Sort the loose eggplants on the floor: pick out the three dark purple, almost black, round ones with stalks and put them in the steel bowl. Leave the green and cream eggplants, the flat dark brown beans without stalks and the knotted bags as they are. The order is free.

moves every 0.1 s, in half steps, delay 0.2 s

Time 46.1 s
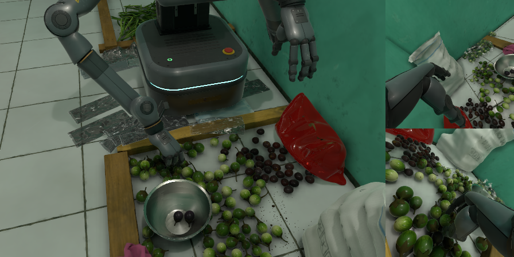C545 R486707425499600500572500431017t515524623i526569625m506545563r486543556e406603472 L563607425499600500472500596096t517513622i529394623m506393625r482393621e581623506

hold
Ri500502500
hold
Ri500501500
hold
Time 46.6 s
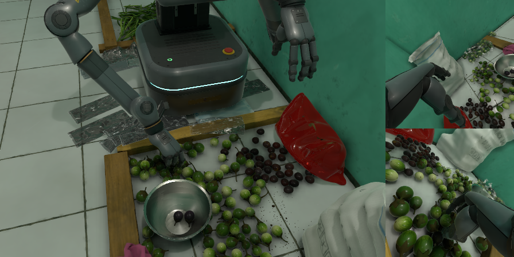C545 R486707425499600500572500431021t515521623i526572625m506545563r486543556e406603472 L563607425499600500472500596096t517513622i529394623m506393625r482393621e581623506

hold
R500494500
R500488500t501500500
R498478500m500499504r500499503
R498472500m500499507r500498506
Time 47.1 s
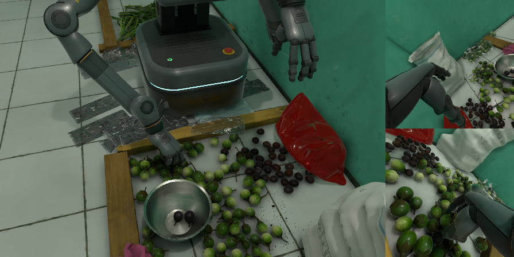C545 R486706425499600500572500431021t515521623i526572625m506545563r486543556e406602472 L563607425499600500472500596096t517513622i529394623m506393625r482393621e581623506

R498470502500504500500t501499500m500499507r500498507
R497472505500512502500m500500506r500499506
R495478507498522502500m500500504r500500504
R495484507498530502500m500500503
R495490507499534504500
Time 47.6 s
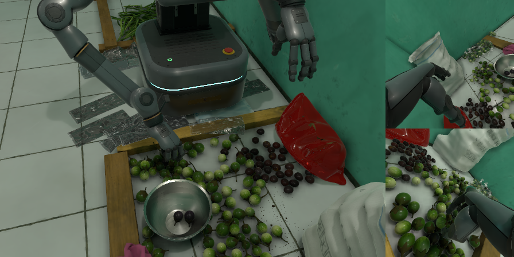C545 R485699426498600499566500425021t517520623i526572625m506544573r487540565e403598472 L563607425499600500472500596096t517513622i529394623m506393625r482393621e581623506

R496492509499536504500r500500501
R496494509497536505500
R494496509497534505500
R494498511499534504500
R494498509499534506500
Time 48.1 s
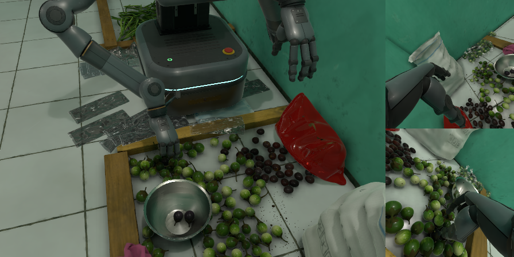C545 R484697428494600499538501408021t517520623i526572625m506543574r487541567e403602476 L563607425499600500472500596096t517513622i529394623m506393625r482393621e581623506

R494498511499534506500e515522503
R492498510497536505500e515522503
R494500509497536505500
R494502509497534505500
R494502511499534504500
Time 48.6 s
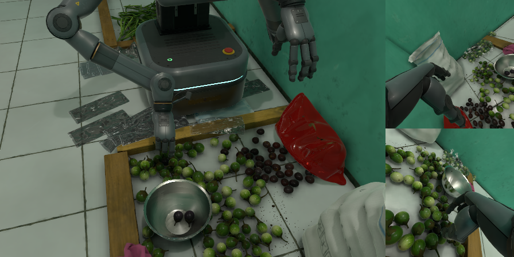C545 R482696431490599500506500400021t517520623i526572625m506543574r487541567e406609477 L563607425499600500472500596096t517513622i529394623m506393625r482393621e581623505

R494502511499534506500
R492502510499534506500e524520499
R492502510497534505500e523516495
R495500507497526505500
hold
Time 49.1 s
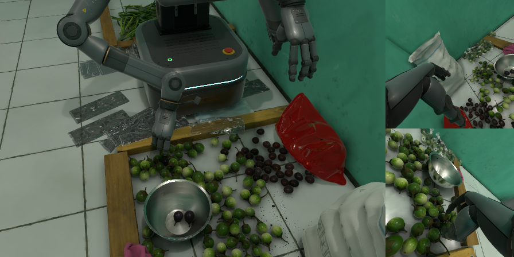C545 R480697434486599502473498404021t517520623i526572625m506543574r487541567e412615479 L563607425499600500472500596096t517513622i529394623m506393625r482393621e581623506

hold
hold
Re501488485
Re502472463
R502500500e506462450
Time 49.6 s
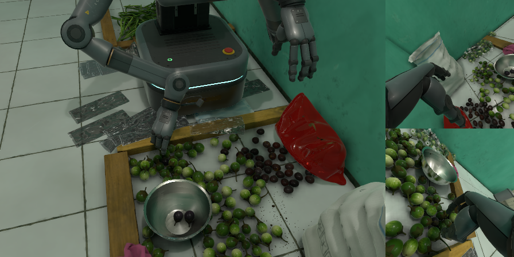C545 R479697434485599502469497405021t517520623i526572625m506543574r487541567e413616479 L563607425499600500472500596096t517513622i529394623m506393625r482393621e581623506

Re510458449
Re514456450
Re516456452
R500500500502500500500e519458453
R500508498496504501500t500505500i499495500e524478468
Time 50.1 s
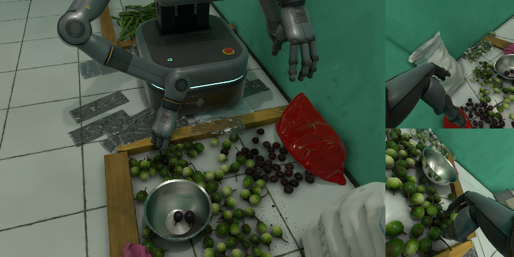C545 R480697434485599502469497405021t517520623i526572625m506543574r487541567e416607467 L563607425499600500472500596096t517513622i529394623m506393625r482393621e581623506

R498520492486510503500t500511500i499489500e527510490
R500530490482512504500t500503500i500497500e529532504
R501536494484512503500t501507499i500494498m500500498r500500498e529536510
R499532496490508502500t500502500i500496500m500500501r500499500
R500528500i500497501r500500501
